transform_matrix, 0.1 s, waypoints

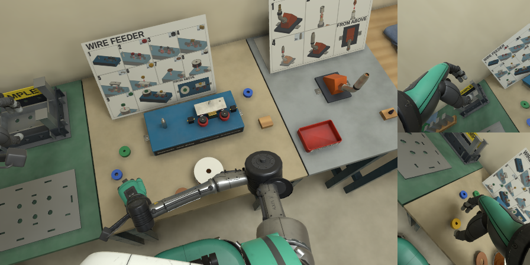R 357 77 57, 0 -1 -100, 95 32 0, 57, tips 15 11 124, 23 83 126, 6 83 125, -10 40 66, -22 39 59. L 488 219 443, 37 -3 -93, -92 8 -37, 43, tips 15 -18 124, 24 -76 126, 6 -76 126, -10 -40 66, -22 -39 60. Camera 111 -97 986, 41 -9 -91, -28 -96 -3
right matrix: -0.323 0.947 0.001 0.357 0.947 0.323 -0.007 0.077 -0.006 -0.001 -1.000 0.057; gripper: 0.057; thumb: 0.015 0.011 0.124; index: 0.023 0.083 0.126; middle: 0.006 0.083 0.125; ring: -0.010 0.040 0.066; little: -0.022 0.039 0.059
left matrix: -0.086 -0.925 0.371 0.488 -0.996 0.080 -0.031 0.219 -0.001 -0.372 -0.928 0.443; gripper: 0.043; thumb: 0.015 -0.018 0.124; index: 0.024 -0.076 0.126; middle: 0.006 -0.076 0.126; ring: -0.010 -0.040 0.066; little: -0.022 -0.039 0.060

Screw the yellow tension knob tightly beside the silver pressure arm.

right matrix: -0.311 0.950 0.006 0.357 0.950 0.311 -0.009 0.077 -0.011 0.003 -1.000 0.054; middle: 0.006 0.083 0.126; little: -0.021 0.039 0.058
left matrix: -0.085 -0.925 0.371 0.487 -0.996 0.079 -0.031 0.219 -0.001 -0.373 -0.928 0.443; thumb: 0.015 -0.017 0.124; index: 0.024 -0.076 0.125; little: -0.022 -0.040 0.059
